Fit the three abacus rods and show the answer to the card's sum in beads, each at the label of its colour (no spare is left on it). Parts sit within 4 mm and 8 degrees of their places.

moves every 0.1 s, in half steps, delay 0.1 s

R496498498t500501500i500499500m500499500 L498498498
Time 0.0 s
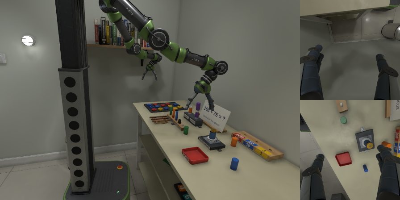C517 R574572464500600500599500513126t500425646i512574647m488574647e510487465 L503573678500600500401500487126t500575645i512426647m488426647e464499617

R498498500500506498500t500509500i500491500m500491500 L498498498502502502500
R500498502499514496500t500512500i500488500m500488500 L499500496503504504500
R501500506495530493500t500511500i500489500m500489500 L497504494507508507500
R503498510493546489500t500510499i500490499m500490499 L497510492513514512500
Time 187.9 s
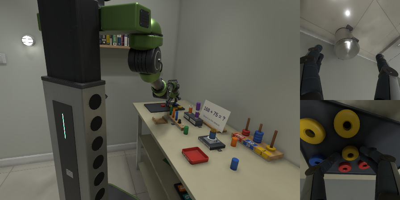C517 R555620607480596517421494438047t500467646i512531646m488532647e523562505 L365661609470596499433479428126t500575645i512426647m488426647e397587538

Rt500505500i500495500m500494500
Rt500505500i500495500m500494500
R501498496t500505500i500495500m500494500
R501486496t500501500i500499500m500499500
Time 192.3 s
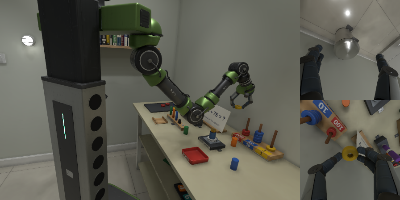C517 R640572479502596527404494528034t500474645i512525646m488524646e561575450 L365660608470596499433479428126t500575645i512426647m488426647e397587538

R573498384500524500500
R573498382498522498500
R575498383498520498500
R571498388498516498500
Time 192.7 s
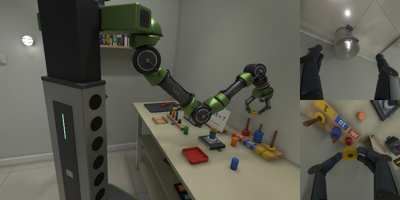C517 R655573458505596526410494543034t500474645i512525646m488524646e568569440 L365660608470596499433479428126t500575645i512426647m488426647e397587538

R565498397500512500500
R553498416t500509498i500493498m500493498
R538498438t500510498i500492498m500492498
R523496459500502498500t500509498
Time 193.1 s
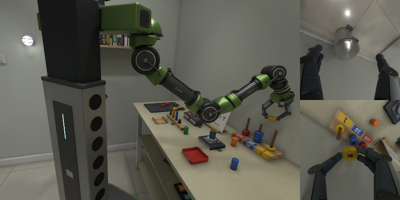C517 R664573443507596526413493548034t500474645i512525646m488524646e573564434 L365660608470595499433479428126t500575645i512426647m488426647e397587538

R513496475t500507499i500494499m500494499
R506496485
R503498490
hold
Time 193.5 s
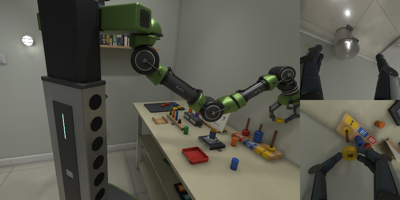C517 R668572437507596526413493549034t500473645i512525646m488524647e574562431 L365660608470595499433479428126t500575645i512426647m488426647e397587539

hold
hold
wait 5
R494496499
hold
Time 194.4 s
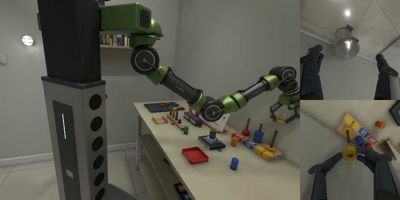C517 R668573437507596526413494549034t500473645i512525646m488524647e575562431 L365660608470595499433479428126t500575645i512426647m488426647e397587538

hold
R496498499
hold
hold
R498508500
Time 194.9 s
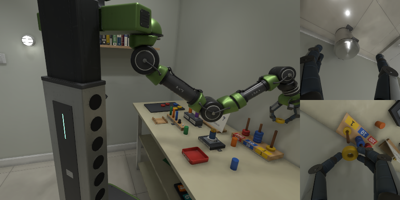C517 R668573437507596526413494549034t500473645i512525646m488524647e574562431 L365660608470595499433479428126t500575645i512426647m488426647e397587538

R498522500
R498542500
R498556500
R496558499
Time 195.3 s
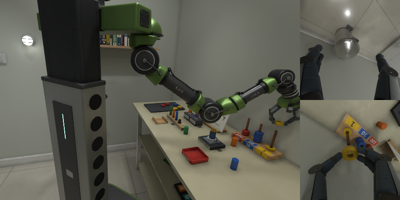C517 R668577437507596526413494549034t500473645i512525646m488524647e573563431 L365660608470595499433479428126t500575645i512426647m488426647e397587538

R496556498
R498554498
R498562498
R498576500
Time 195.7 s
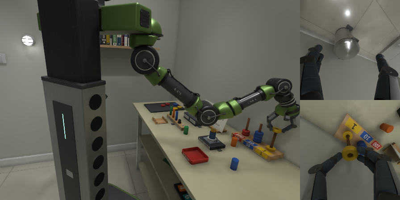C517 R668588437507596526413494549034t500473645i512525646m488524647e570568431 L365660608470595499433479428126t500575645i512426647m488426647e397587538

R498590500
R498592500
R498584500
R496564499
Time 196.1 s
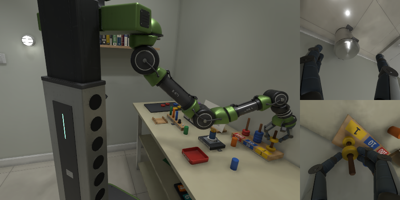C517 R668602437507596526413493549034t500473645i512525646m488524647e567572431 L365660608470595499433479428126t500575645i512426647m488426647e397587538

R496544499
R498524500
hold
hold
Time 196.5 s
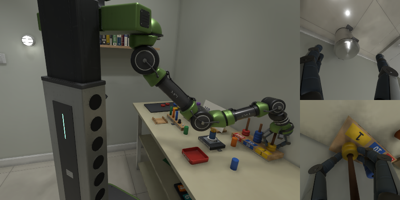C517 R668609437508596526413494549034t500474645i512525646m488524647e564574431 L365660608470595499433479428126t500575645i512426647m488426647e397587539

hold
R498498500t500505499i500495499m500495499
R498494498t500502500i500498500m500498500
R497484496t500499500i500501500m500501500
R493466491500500498500t500498500i500502500m500502500
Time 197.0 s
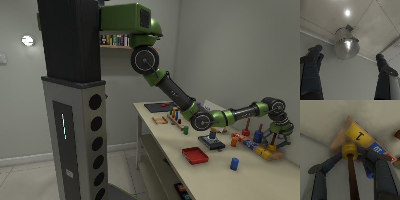C517 R668609437507596526413494549035t500473646i512525647m488525647e564574431 L365660608470595499433479428126t500575645i512426647m488426647e397587539

R484438482499500494500t500497500i500504500m500504500
R473412476500500488500t500496500i500505500m500504500
R462390481499500478500t500489500i500512500m500512500
R456378494500500468500t500485500i500515500m500516500
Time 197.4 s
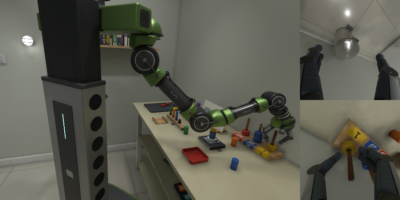C517 R666599434512596525413498549043t500469646i512529647m488529647e564575430 L365660608470595499433479428126t500575645i512426647m488426647e397587539

R454374516501498460500i500513500
R453376538501496458500
R448388562503494460500
R444404580505490464500
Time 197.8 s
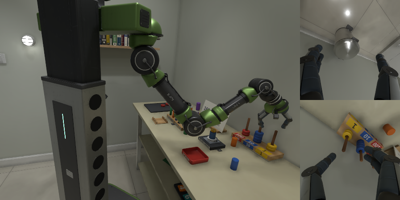C517 R659578438533591526414517548070t500456646i512543647m488543647e557581431 L365660608470595499433479428126t500575645i512426647m488426647e397587539

R436428595506488470500
R430452606507486477500
R427472614506484481500
R427488618508482487500
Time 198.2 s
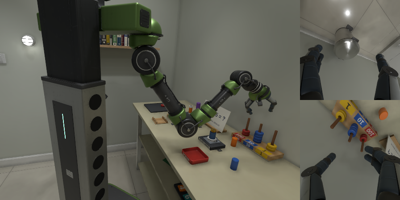C517 R647566456546583532415532542071t500455646i512544647m488543647e548588438 L365660608470595499433479428126t500575645i512426647m488426647e397587539

R427496618507480489500
R427498618507480493500
R425500617507480495500
R425498617507480495500
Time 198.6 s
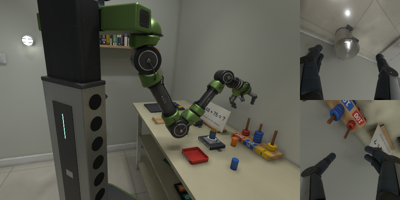C517 R637566474547579538413535535071t500455646i512544647m488543647e541591442 L365660608470595499433479428126t500575645i512426647m488426647e397587539

R427500618508478497500
R427500618508478497500
R427498618506478499500
R427500618506478499500
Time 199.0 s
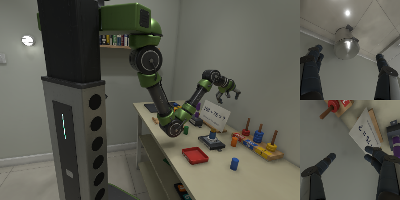C517 R623566496543576548410536525071t500455646i512544647m488543647e532594449 L365661609470595499433479428126t500575645i512426647m488426647e397587539

R427500618506476501500
R429500616506476501500
R429498616506478503500
R429498618506478503500
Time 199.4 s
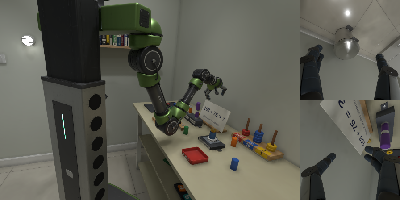C517 R611566516536575555407535514071t500455646i512544647m488543647e528595454 L365661609470596499433479428126t500575645i512426647m488426647e397587538

R427498618506478503500
R427498618504478502500
R427500618503478504500
R429498618503478504500
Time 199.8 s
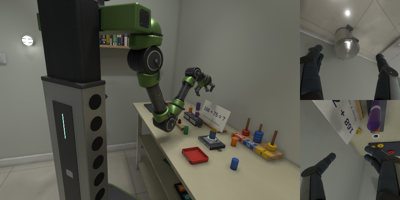C517 R599566537528574561406533503071t500455646i512544647m488543647e526593461 L365661609470596499433479428126t500575645i512426647m488426647e397587538

R429498618501480504500
R429498618501480506500
R429498618499482506500
R429500618497482508500
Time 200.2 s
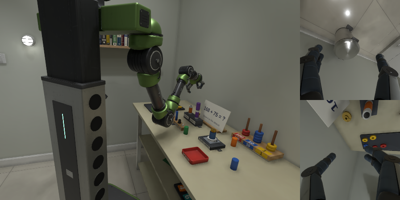C517 R587566557519575563405530492071t500455646i512544647m488543647e524590470 L365661609470596499433479428126t500575645i512426647m488426647e397587538

R429510616495484507500
R431524614493484509500
R436550605486488512500
R444572592482490514500
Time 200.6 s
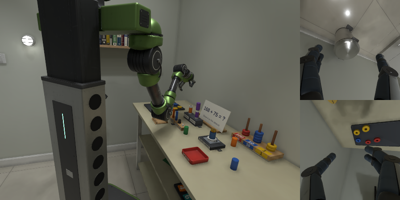C517 R575570576509579561405525483071t500455646i512544647m488543647e522585480 L365661609470596499433479428126t500575645i512426647m488426647e397587538

R456596575476492515500
R466612560472494517500
R472622549465496518500
R476624543464496518500
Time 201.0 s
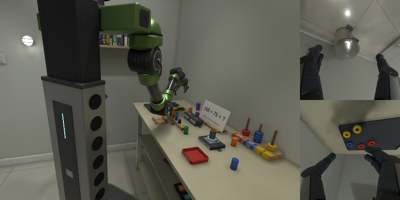C517 R569587588499588548404512476071t500455646i512544647m488543647e521581487 L365661609470596499433479428126t500575645i512426647m488426647e397587538

R479612536464496516500
R485594526468498514500
R490568517474498511500
R493548509481498508500
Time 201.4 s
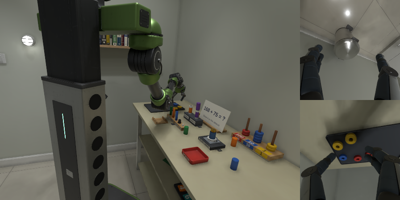C517 R566603593491594532404500474071t500455646i512544647m488543647e522576493 L365661609470596499433479428126t500575645i512426647m488426647e397587538

R496526503
hold
R500502498
hold
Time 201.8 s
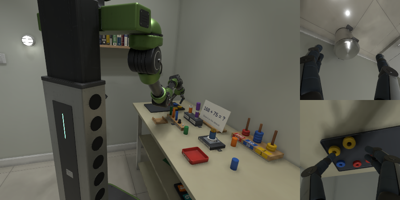C517 R565608594489596525404496473071t500455646i512544647m488543647e522572496 L365661609470596499433479428126t500575645i512426647m488426647e397587538

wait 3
R502498496
R504498497
hold
R502498496
hold
hold
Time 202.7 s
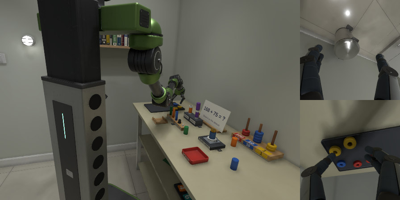C517 R565608594489596526404496473071t500455646i512544647m488543647e523572496 L365661609470596499433479428126t500575645i512426647m488426647e397587538

R500502498498500502500
R500506498
R500506500496500501500
R500506498
hold
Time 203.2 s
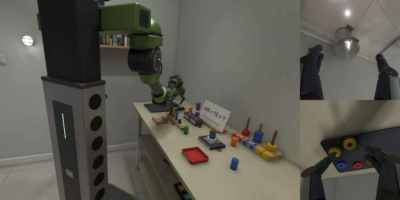C517 R565609594488596524404495473071t500455646i512544647m488543647e523572497 L365661609470596499433479428126t500575645i512426647m488426647e397587538

hold
hold
hold
R500500498
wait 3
R499512496500500502500t500505500i500495500m500495500
R499526496
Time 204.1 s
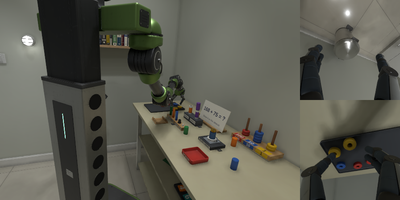C517 R565610594488597523404495473071t500455646i512544647m488543647e523571497 L365661609470596499433479428126t500575645i512426647m488426647e397587538

R499542496i500495500
R498546498t500505500i500495500m500495500
R498542498t500505500i500495500m500495500
R498534498t500505500i500495500m500495500
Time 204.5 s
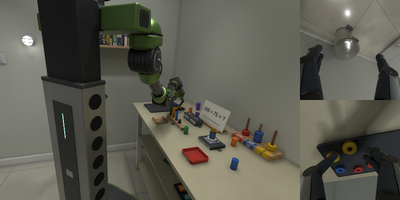C517 R565615594487597523404494473061t500460646i512539647m488539647e523572496 L365661609470596499433479428126t500575645i512426647m488426647e397587538

R501524496t500505500i500495500m500495500
R501514496t500505500i500495500m500494500
Rt500506500i500495500m500494500
Rt500506500i500495500m500494500
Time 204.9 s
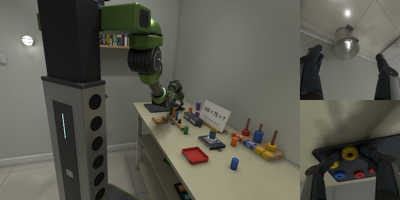C517 R565620594487596523404494473048t500467646i512532647m488532647e523573496 L365661609470596499433479428126t500575645i512426647m488426647e397587538

Rt500506500i500495500m500494500
R500502498t500506500i500495500m500494500
Rt500506500i500495500m500494500
Rt500501500i500495500m500498500
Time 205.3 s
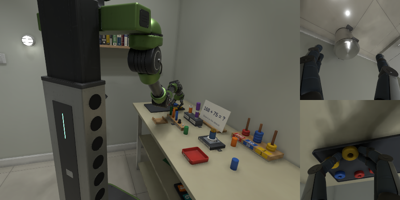C517 R565620594488596523404494473037t500472646i512527647m488526647e523573496 L365661609470596499433479428126t500575645i512426647m488426647e397587538

Ri500494500m500499499
Rt500505498i500498499m500495498
Rt500509497i500496498m500492497
Rt500514496i500493497m500489497
Ri500492498
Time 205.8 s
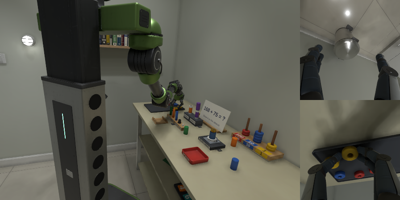C517 R565621594488596523404494473034t500474645i512524646m488525647e523573496 L365661609470596499433479428126t500575645i512426647m488426647e397587538

Rt500512497
R499492496
R501480496
R505456489t500510498i500494499m500491498
R515430474t500508498i500495499m500492498
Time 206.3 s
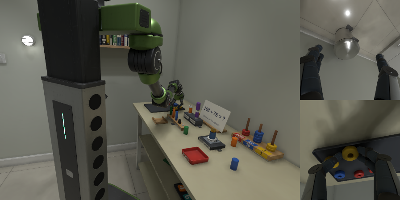C517 R565619594487596523404494473034t500474645i512524646m488525647e523573496 L365661609470596499433479428126t500575645i512426647m488426647e397587538

R528414455500504500500
R543406435500506500500
R552406420500512500500t500510498i500493498m500491498
R558410411500516502500t500511497m500490498
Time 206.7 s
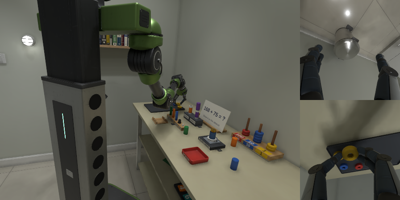C517 R570606586488596524403494475034t500474645i512525647m488525647e524574494 L365661609470596499433479428126t500575645i512426647m488426647e397587538

R558412409500520502500t500512497i500492498m500489498
R558414407500522502500
R558414407500524500500m500489497
R560414407500526500500
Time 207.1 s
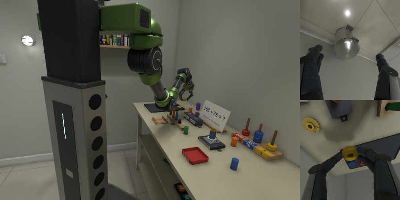C517 R579591572490596525401494486034t500474645i512525646m488525647e529576489 L365661609470596499433479428126t500575645i512426647m488426647e397587538

R560414405498528500500
R560416405498528500500
R563422401498528500500
R565434397500528500500
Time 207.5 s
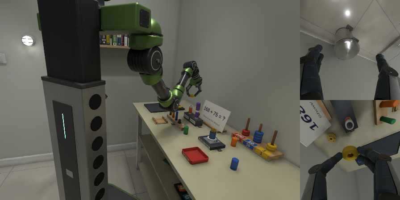C517 R589577556495596526400494502034t500474645i512525646m488525647e534575486 L365661609470596499433479428126t500575645i512426647m488426647e397587538

R568446392500526500500
R571460388500526500500t500510497i500493498m500490497
R573474386500526500500t500508498i500494499m500492498
R575486385498528500500
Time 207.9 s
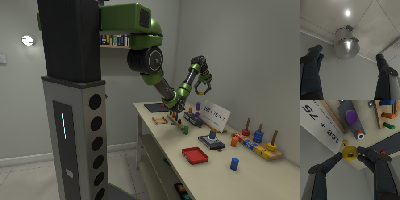C517 R601568539499596527402494517034t500474645i512525646m488525647e542574482 L365661609470596499433479428126t500575645i512426647m488426647e397587538

R575494383498528502500
R575498383498528500500
R573500382500526500500
R573500382500526500500
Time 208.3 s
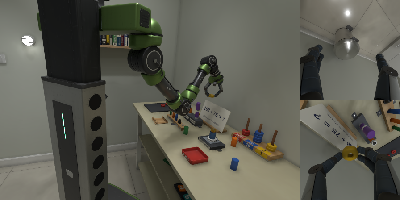C517 R614567520503596527406494533034t500474645i512525647m488525647e548575474 L365661609470596499433479428126t500575645i512426647m488426647e397587538

R573500382500528500500
R575500383500528500500
R575500385500528500500
R573500382500528500500
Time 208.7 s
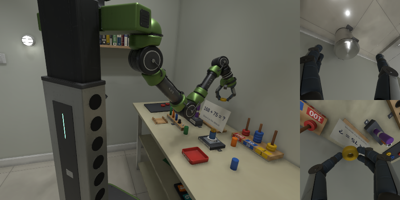C517 R628568498507596526413493548034t500474645i512525647m488525647e556575463 L365661608470596499433479428126t500575645i512426647m488426647e397587538

R573500382498528500500
R573502382498526498500
R573504384498526498500
R573508384500526500500
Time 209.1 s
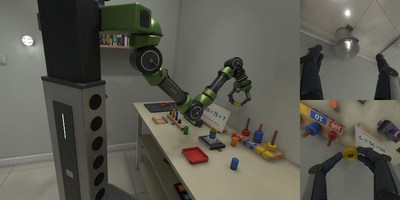C517 R640568479511596524421494561034t500474645i512525647m488525647e562573455 L365660608470596499433479428126t500575645i512426647m488426647e397587538

R573510384500528500500
R573510384500528498500
R573510384500524498500
R573510384500522498500
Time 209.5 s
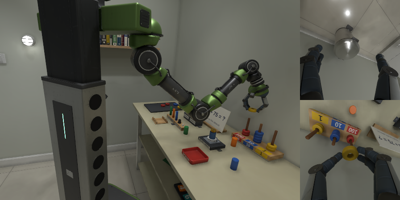C517 R653570460514596523432493573034t500474645i512525647m488525647e567570446 L365660608470596499433479428126t500575645i512426647m488426647e397587538

R571508388500516500500
R563508397498512500500
R551506416t500510497i500492497m500490497
R536504438498504498500t500511497i500491497m500489497
